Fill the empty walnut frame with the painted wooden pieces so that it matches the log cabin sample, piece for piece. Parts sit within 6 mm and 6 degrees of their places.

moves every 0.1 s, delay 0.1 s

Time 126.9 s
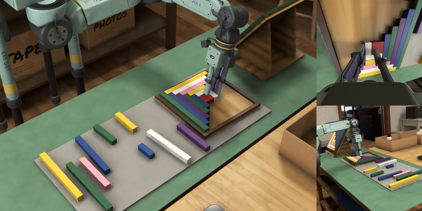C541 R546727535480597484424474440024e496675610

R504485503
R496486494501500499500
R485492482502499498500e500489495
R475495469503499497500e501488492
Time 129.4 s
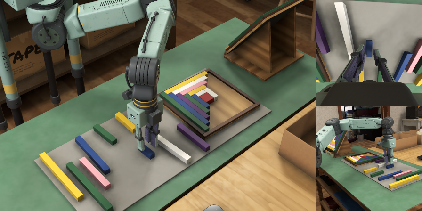C541 R494726474500600500426500433024e502666564

R500509499
R500511499500499500500
R500510499
R500506500
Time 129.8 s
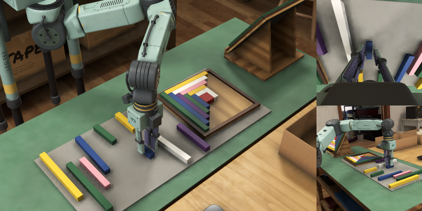C541 R494729474500600500427500432024e503667564

hold
hold
R500499500500500500489
hold
hold
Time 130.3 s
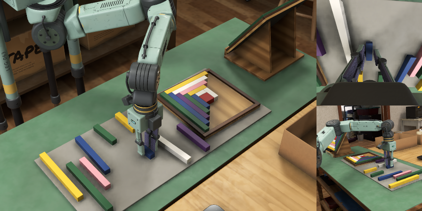C541 R494730474500600500427500432024e503668564

hold
hold
hold
R500498500500500500494
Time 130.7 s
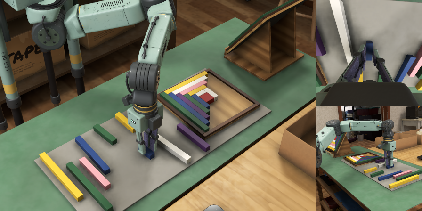C541 R494730474500600500427500432017e503668564

R500489500
R501479501
R504477504500497500500e496486503
R509482508501493499500
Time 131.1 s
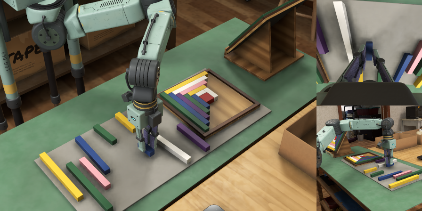C541 R494725474500600500427500432017e502666564

R517488514502487498500
R523493520503483498500
R526496523503480498500
R526498523503480498500e497492515
